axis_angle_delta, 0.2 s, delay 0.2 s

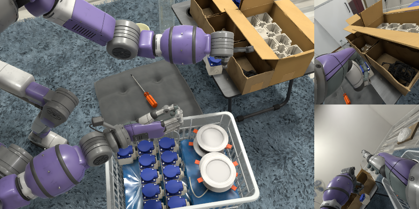R 529 197 508, -4 100 0, 100 4 0, 0, tips 65 96 79, 23 80 105, 5 84 111, -13 78 106. L 606 531 367, 14 7 -99, 44 -90 0, 0, tips 17 -36 106, 19 -52 108, 6 -43 69, -10 -41 60. Camera 751 -225 1166, -29 50 -82, 89 44 -4

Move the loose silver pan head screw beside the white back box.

right position: 0.0 0.0 0.0; thumb: -0.1 0.0 0.0; index: 0.0 0.0 0.0; middle: 0.0 0.0 0.0; ring: 0.0 0.1 0.0
left position: -3.6 4.6 -0.3; rotation: 0.06 -0.09 0.99 12.8; thumb: 0.0 -0.1 -0.1; index: 0.0 0.2 -0.1; middle: 0.0 0.0 0.0; ring: 0.0 0.0 0.0
